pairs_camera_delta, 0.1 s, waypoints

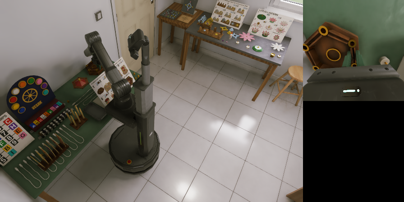R -539 -340 2073, -1 62 78, 87 39 -30, 14. Base. Camera 1469, 1 -62 -78

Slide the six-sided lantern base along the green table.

position x=+2 y=-2 z=-4 rotation rx=+0.0 ry=-0.1 rz=-0.1 grip=-5 | base forward=+0 left=+1 turn_left=+0.0
